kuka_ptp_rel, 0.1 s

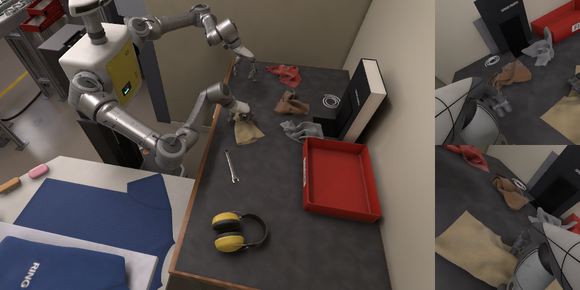R joints 67 33 -72 108 39 -76 71, 649 22 929, -1 -1 -100, 95 32 -1, 28, tips 15 20 123, 17 82 124, 7 47 74, -10 44 66. L joints 60 66 -49 125 60 -83 78, 626 226 1052, -7 -15 -99, -99 -9 9, 54, tips 13 -16 134, 25 -86 135, 7 -86 135, -11 -86 132. Torso joints 717. Base. Camera 727 -835 1820, -14 61 -78, 98 21 -1

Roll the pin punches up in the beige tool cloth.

R: GRIP(26.0)
R: SET_thumb({thumb_x -0.5, thumb_y -4.4, thumb_z 1.4})
R: SET_index({index_x -0.4, index_y 4.8, index_z 2.3})
R: SET_middle({middle_x 0.0, middle_y -0.5, middle_z 3.2})
R: SET_ring({ring_x 0.0, ring_y -0.5, ring_z 2.2})
L: GRIP(54.4)
